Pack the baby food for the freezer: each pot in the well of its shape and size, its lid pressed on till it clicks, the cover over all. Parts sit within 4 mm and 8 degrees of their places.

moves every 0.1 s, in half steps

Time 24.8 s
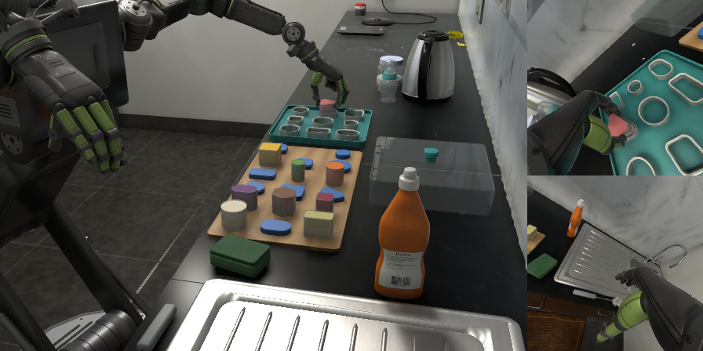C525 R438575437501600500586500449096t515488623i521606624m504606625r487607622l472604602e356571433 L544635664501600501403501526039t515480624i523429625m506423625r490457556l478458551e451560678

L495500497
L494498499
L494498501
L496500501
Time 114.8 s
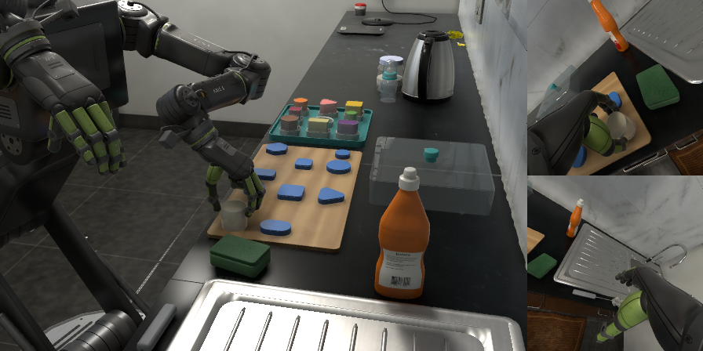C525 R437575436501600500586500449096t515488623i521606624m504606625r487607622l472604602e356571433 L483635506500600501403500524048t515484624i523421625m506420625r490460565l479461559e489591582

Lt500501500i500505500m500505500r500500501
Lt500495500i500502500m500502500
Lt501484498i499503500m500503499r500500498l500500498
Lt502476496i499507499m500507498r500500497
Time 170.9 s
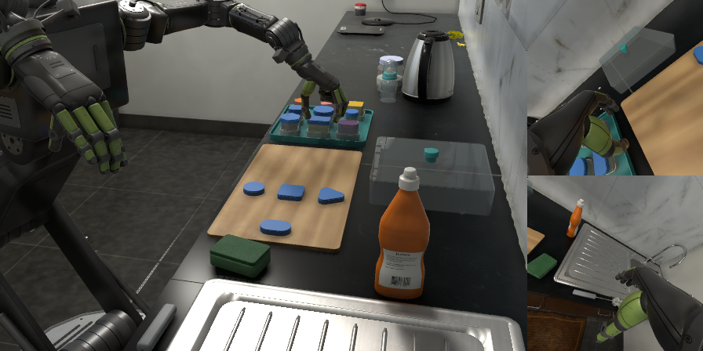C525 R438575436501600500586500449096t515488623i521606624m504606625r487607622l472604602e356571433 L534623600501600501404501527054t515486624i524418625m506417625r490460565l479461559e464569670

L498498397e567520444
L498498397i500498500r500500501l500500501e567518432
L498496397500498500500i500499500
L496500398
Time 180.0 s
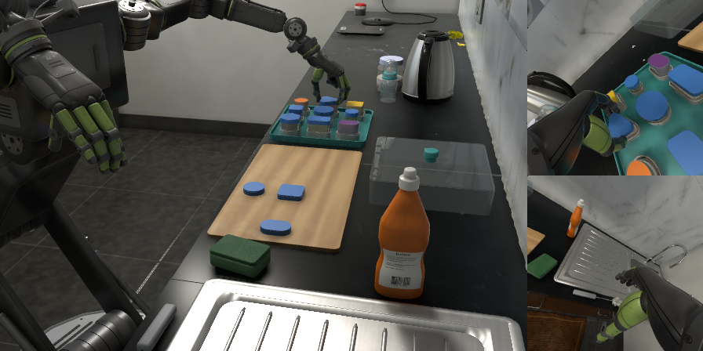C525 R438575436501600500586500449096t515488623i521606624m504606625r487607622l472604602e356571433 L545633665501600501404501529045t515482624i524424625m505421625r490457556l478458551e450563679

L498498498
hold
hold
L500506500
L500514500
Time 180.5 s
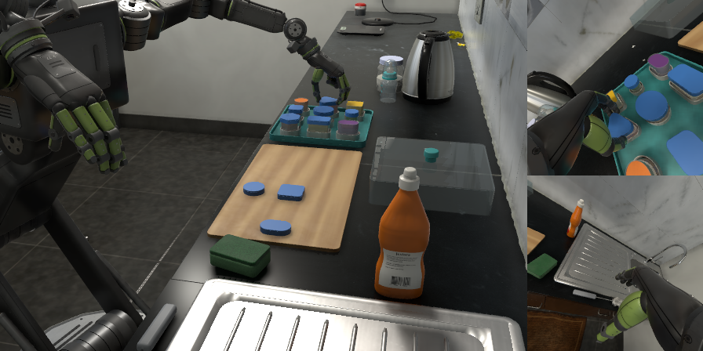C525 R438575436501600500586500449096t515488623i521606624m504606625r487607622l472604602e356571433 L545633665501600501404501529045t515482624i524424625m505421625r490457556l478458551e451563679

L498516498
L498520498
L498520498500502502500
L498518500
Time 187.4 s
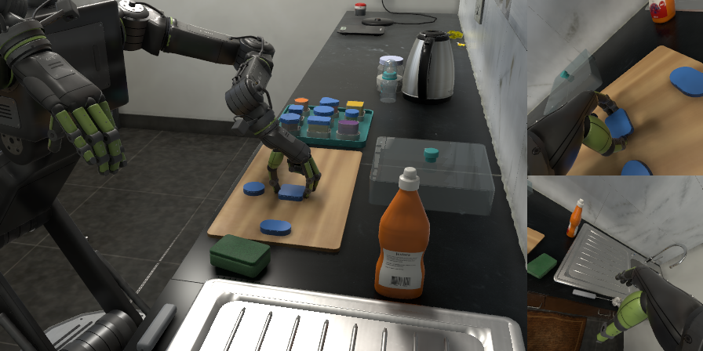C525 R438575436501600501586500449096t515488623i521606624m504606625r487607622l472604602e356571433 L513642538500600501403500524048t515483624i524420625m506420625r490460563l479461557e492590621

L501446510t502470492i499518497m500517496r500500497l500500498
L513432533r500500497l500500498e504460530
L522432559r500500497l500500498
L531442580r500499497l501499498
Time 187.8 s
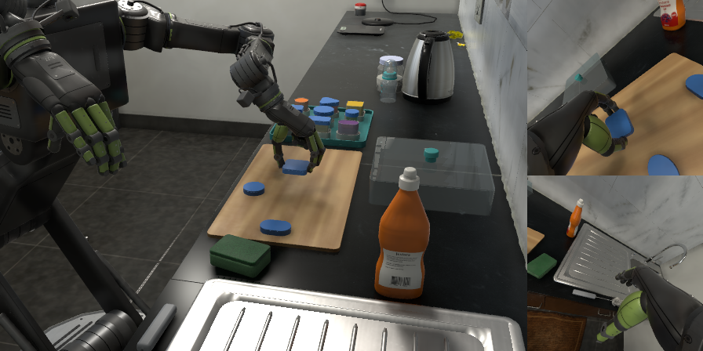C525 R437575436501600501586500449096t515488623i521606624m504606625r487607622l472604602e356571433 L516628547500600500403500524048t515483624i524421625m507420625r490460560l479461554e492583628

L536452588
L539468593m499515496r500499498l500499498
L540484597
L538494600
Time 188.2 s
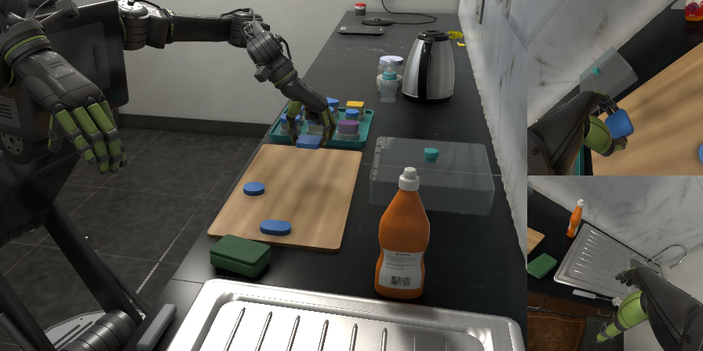C525 R438575436501600500586500449096t515488623i521606624m504606625r487607622l472604602e356571433 L525623567500600500403500524048t515483624i524421625m506420625r490459557l479459552e485578646

L540496599r499499499l500499499
L540498599
L540498599
L540498597r500499499
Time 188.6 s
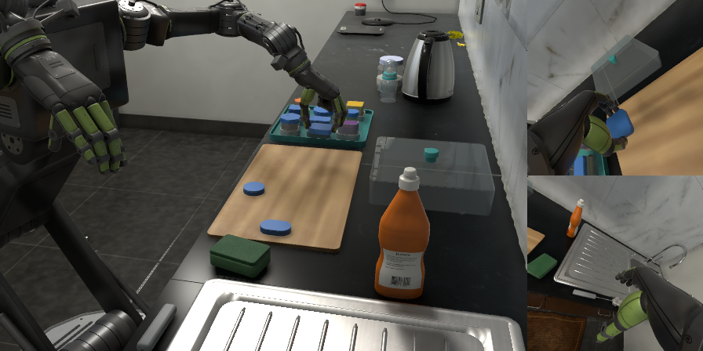C525 R438575436501600500586500449096t515488623i521606624m504606625r487607622l472604602e356571433 L534623588500600500403500524048t515483624i524421625m506420625r490458557l478458551e475573661

L540498599
L540498597
L540498599
L538498600
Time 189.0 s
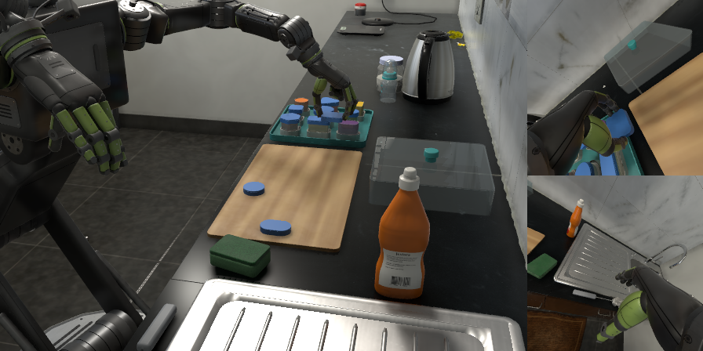C525 R438575436501600500586500449096t515488623i521606624m504606625r487607622l472604602e356571433 L542623609500600500403499524048t515483624i524421625m506420625r490458556l478458551e466569669

L538496598
L540496597
L540498597
L538498598502502498500
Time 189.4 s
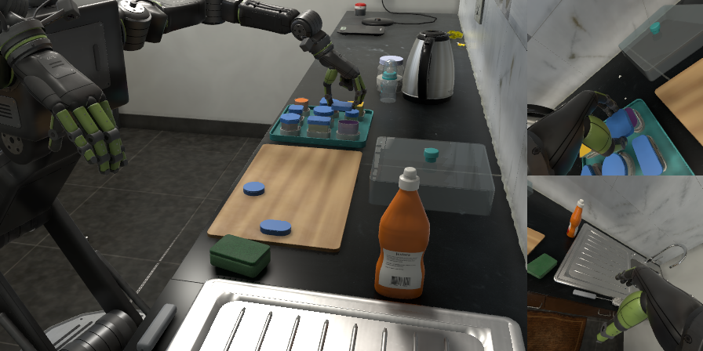C525 R438575436501600500586500449096t515488623i521606624m504606625r487607622l472604602e356571433 L551623630499600500403499524048t515483624i524421625m506420625r490458556l478458551e462567672

L538496600
L540496599
L537498594
L532500582t503469491r500499500
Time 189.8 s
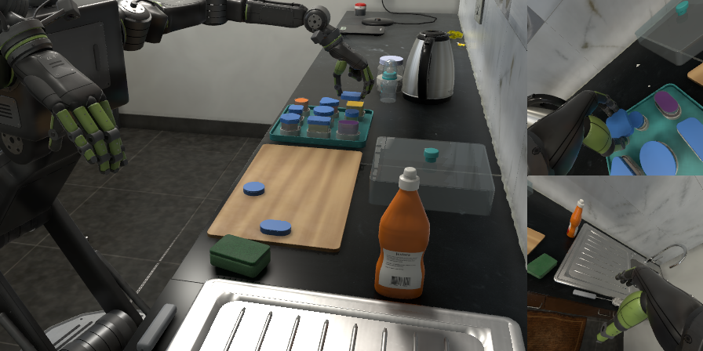C525 R438575436501600500586500449096t515488623i521606624m504606625r487607622l472604602e356571433 L560623651500600501403500525048t515483624i524421625m506420625r490458556l478458551e463567672

L526500567
L519504546
L510508529
L504506512
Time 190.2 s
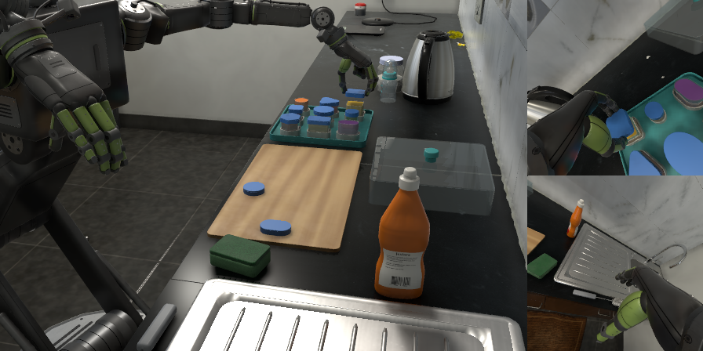C525 R438575436501600500586500449096t515488623i521606624m504606625r487607622l472604602e356571433 L563625661500600501403500525048t515483624i524421625m506420625r490457556l478458551e466570669

L499500504
hold
hold
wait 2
L497496496
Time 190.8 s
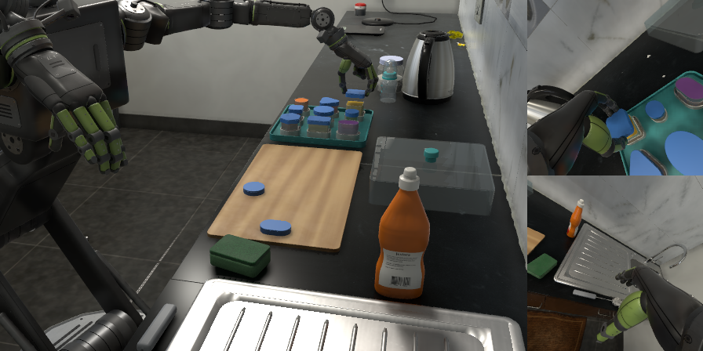C525 R438575436501600500586500449096t515488623i521606624m504606625r487607622l472604602e356571433 L563625661500600501403500525048t515483624i524421625m506420625r490457556l478458551e466570669

L495496497
L495496497
hold
hold
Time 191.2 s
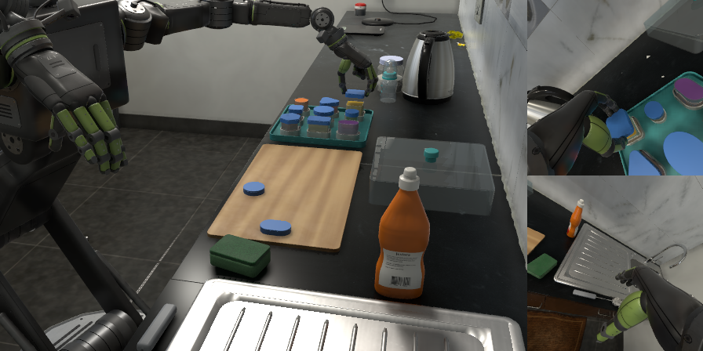C525 R438575436501600500586500449096t515488623i521606624m504606625r487607622l472604602e356571433 L563625660500600501403500525048t515483624i524421625m506420625r490457556l478458551e466569669

hold
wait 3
L498518502505502491500
L499536504510502484500
L497532505
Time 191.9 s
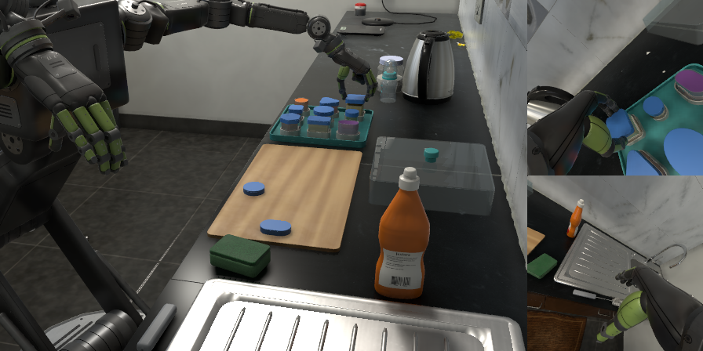C525 R438575436501600500586500449096t515488623i521606624m504606625r487607622l472604602e356571433 L564630661507600506404505526048t515483624i524421625m506420625r490457556l478458551e464569671

L496516501501500496500
L498508498
L498508498
L500504500
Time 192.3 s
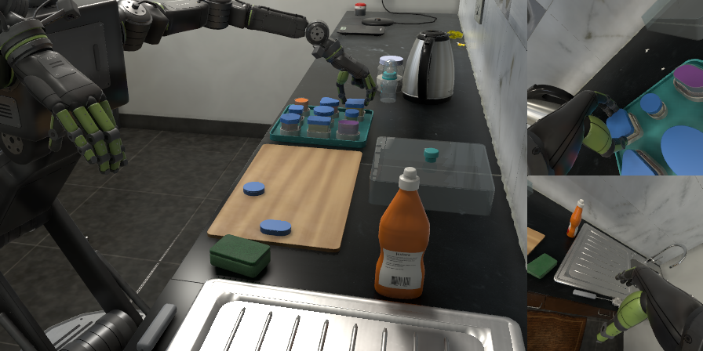C525 R438575436501600500586500449096t515488623i521606624m504606625r487607622l472604602e356571433 L564632661507600506404506526048t515483624i524421625m506420625r490457556l478458551e464570671

hold
hold
L498506500
L498516500
L496520499
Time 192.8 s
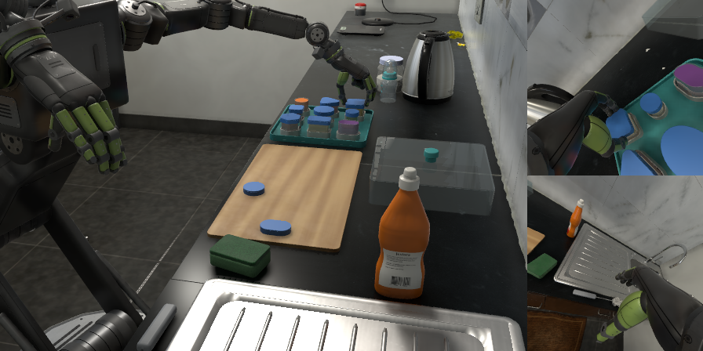C525 R437575436501600500586500449096t515488623i521606624m504606625r487607622l472604602e356571433 L564633661508600505404506526048t515483624i524421625m506421625r490457556l478458551e464570670

L496524499
L498522500
hold
hold
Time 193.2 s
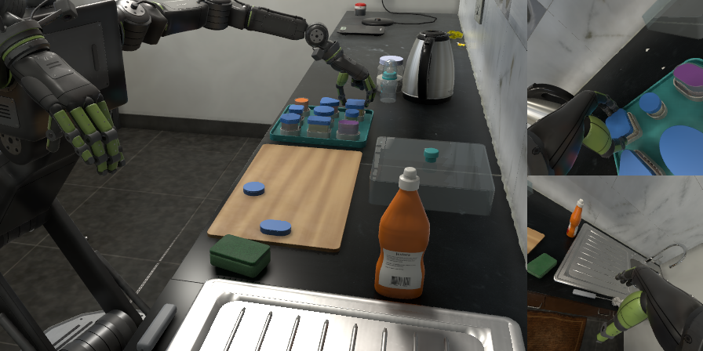C525 R437575436501600500586499449096t515488623i521606624m504606625r487607622l472604602e356571433 L564633661508600505404507525048t515483624i524421625m506420625r490457556l478458551e464570670

L498510500t502484498i499509499m500508499
L498500500t500499500i500500501m500501500
L498498500t500502500i500498500m500498500
Lt500504500i500496500m500496500
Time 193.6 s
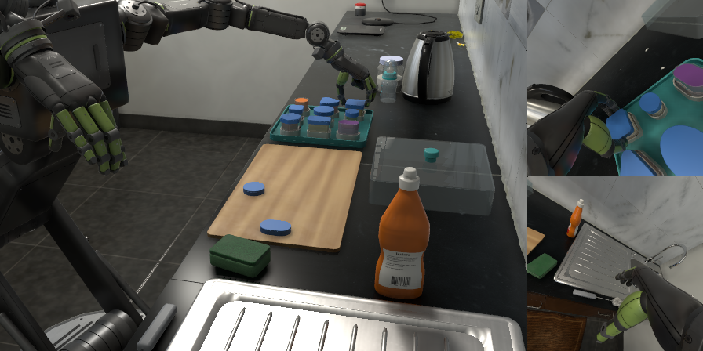C525 R438575436501600500586500449096t515488623i521606624m504606625r487607622l472604602e356571433 L564633661507600506404506526052t515485624i524418626m506418625r490457556l478458551e464570671

Lt500504500m500496500
hold
Lt500503500i500501500m500501500r500502503l500501501
L498492500t500503500m500502500
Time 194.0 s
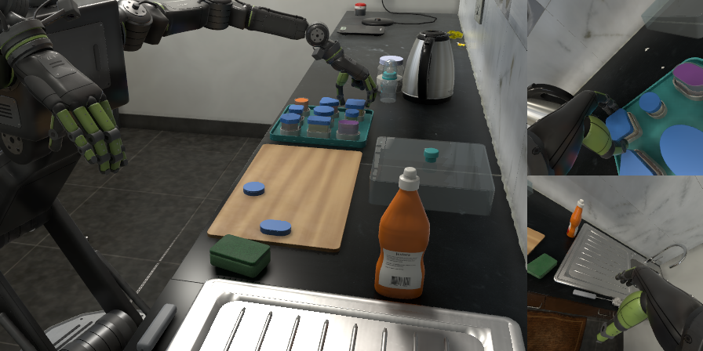C525 R438575436501600500586500449096t515488623i521606624m504606625r487607622l472604602e356571433 L564633661507600506404506526057t515488624i524416626m506415625r490458557l478459552e464570671

L498466500t500503500l500501501
L495440493r500500502l500500502
L477440465r500500502l500500503
L456458433t500498501r500501507l501502507
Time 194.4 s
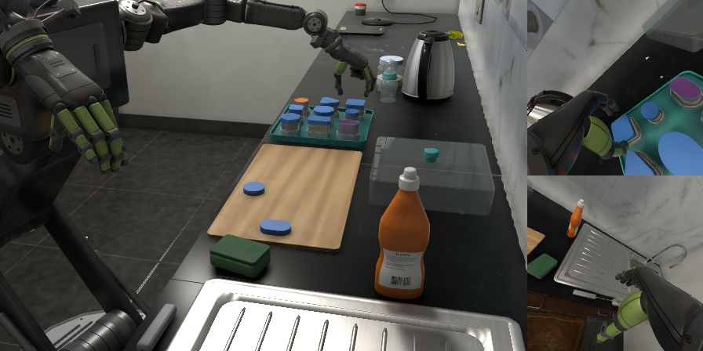C525 R438575437501600500586500449096t515488623i521606624m504606625r487607622l472604602e356571433 L561624656507600506404506526059t515490624i524417626m506417625r490459561l478460555e462567672

L445478413t501492501i499503500m500503500r500501505l501502505
L440492405500500502500t500498500i499500500m501500500r500500504
L440498403498500502500t500492499i500504499m500504499r500499500
L440498405498500502500t500502500i500501500m500501500r500500501l500500501
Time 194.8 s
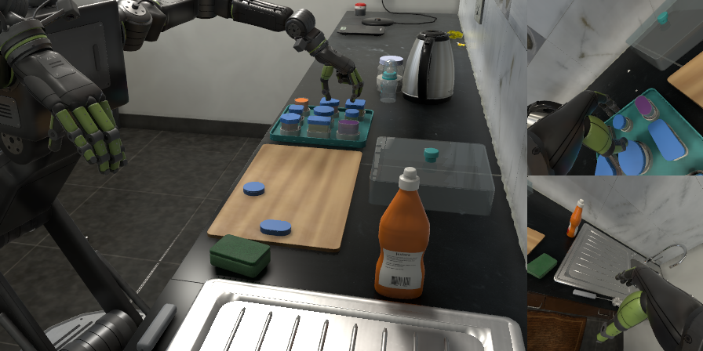C525 R438575436501600500586500449096t515488623i521606624m504606625r487607622l472604602e356571433 L549622636507600506404505526049t515484624i524420625m506420625r490459565l479461559e456563676

L440498403498500502500
L440498403499500504500i500499500
L440498403m500499500
L440500403496498503500
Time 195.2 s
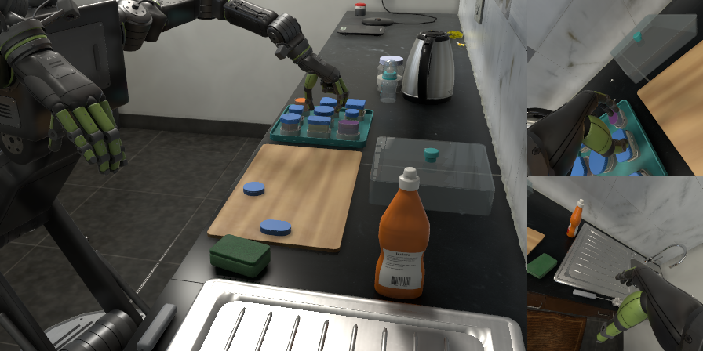C525 R438575436501600500586500449096t515488623i521606624m504606625r487607622l472604602e356571432 L538622618506600505403504526053t515487625i523419625m506419625r490460566l478461560e457564675

L440500403
L440498403498500502500
L440498405499500504500
L442498405
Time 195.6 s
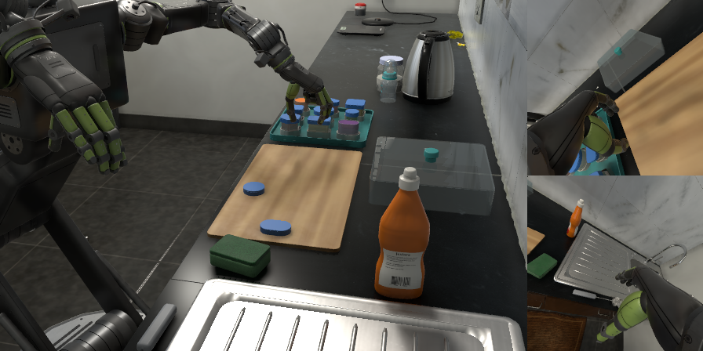C525 R438575436501600500586500449096t515488623i521606624m504606625r487607622l472604602e356571432 L523622595504600503403503525053t515487625i524419625m506419625r490460566l478461560e464569670

L442498405e556534452
L440498405498500502500
L440498403
L440500405498500502500
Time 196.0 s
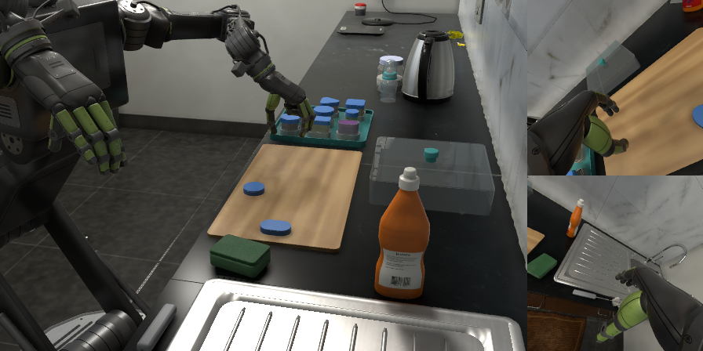C525 R438575436501600500586500449096t515488623i521606624m504606625r487607622l472604602e356571433 L513622577503600502403502524053t515487625i524419625m506419625r490460566l478461560e477577658

L440502405498500502500
L441506407e554536396
L443522409500500502500
L446536417498500502500
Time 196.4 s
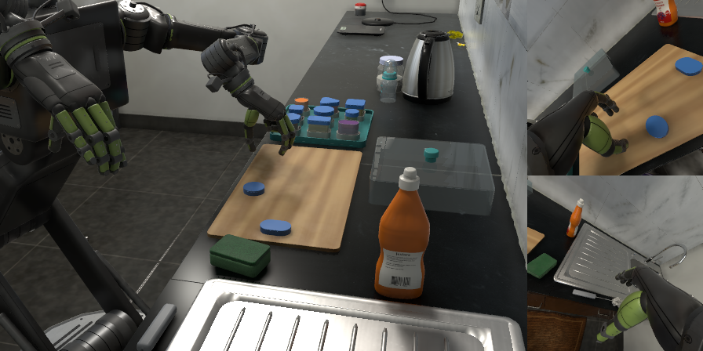C525 R438575436501600500586500449096t515488623i521606624m504606625r487607622l472604602e356571433 L499626554502600502403501524054t515487625i524419625m506419625r490460566l478461560e488586637

L454542432
L465538448498500502500
L477534467
L487526480
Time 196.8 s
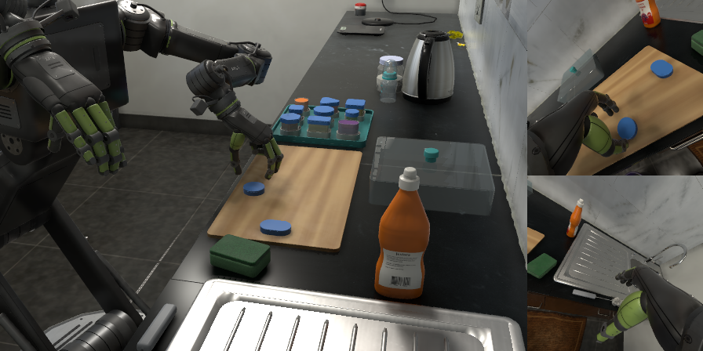C525 R437575436501600500586500449096t515488623i521606624m504606625r487607622l472604602e356571433 L492634543500600501403500524054t515487625i524419625m506419625r490460566l478461560e490595623

L493514493
hold
hold
L500498502
L500500502
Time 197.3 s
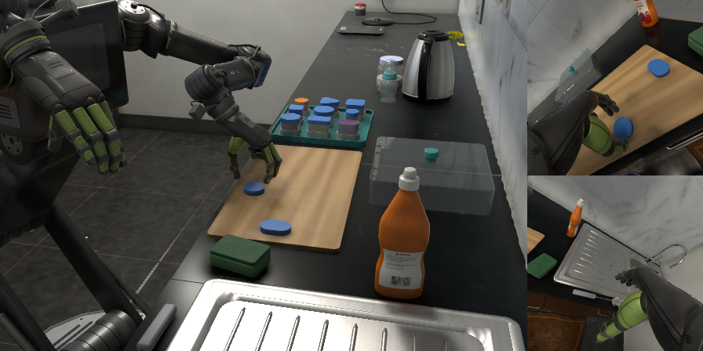C525 R437575436501600500586500449096t515488623i521606624m504606625r487607622l472604602e356571433 L492635543500600501403500524054t515487625i524419625m506419625r490460566l478461560e490596621

L500508502
L498518502
L498524502
L498526502
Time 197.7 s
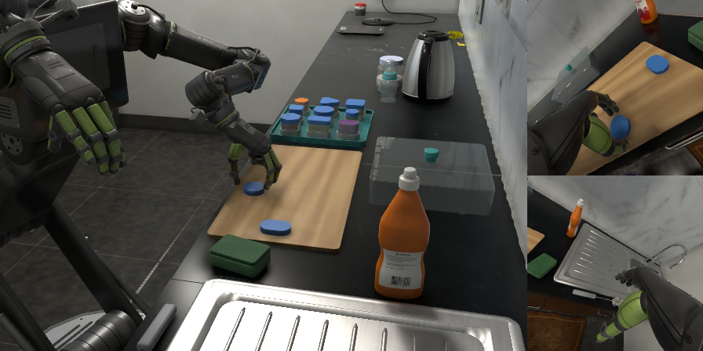C525 R437575436501600500586500449096t515488623i521606624m504606625r487607622l472604602e356571433 L492640543500600501403500524054t515487625i524419625m506419625r490460566l478461560e489598622

L498520502
L498514502
hold
L500502502
Lt500494499i500506500m500506500
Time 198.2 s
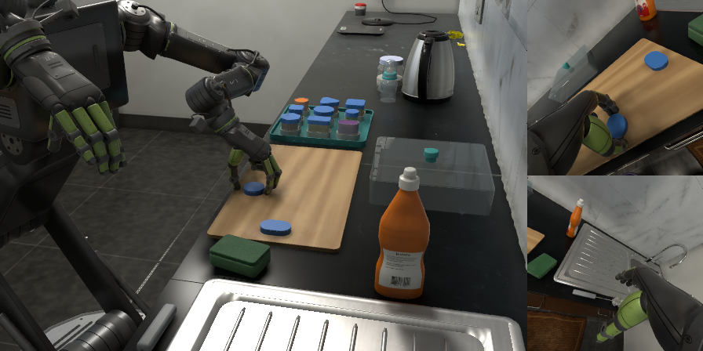C525 R437575436501600500586500449096t515488623i521606624m504606625r487607622l472604602e356571433 L492642543500600501403500524054t515488625i524419625m506419625r490460566l478461560e488599622

Lt500488499i500511500m500512500
Lt500499500i500501500m500502500
Lt501489499i500505500m500504499r500500498l500499498
Lt502477495i499508498m500509497r500500497l501500497
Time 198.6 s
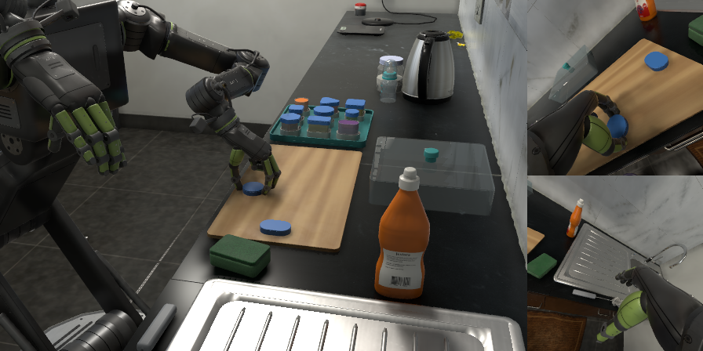C525 R437575436501600500586500449096t515488623i521606624m504606625r487607622l472604602e356571433 L492642543501600501403500524044t515483624i524425625m506424625r490460566l478461560e488599622

Lt502469491i499514497m500514496r500500497l501499497
L498496502t502472492m500515495r500500497l501499497
L499474504t502471492i498515497m499518495r500500497e508484497
L501446510r500500497l500500498e510474503
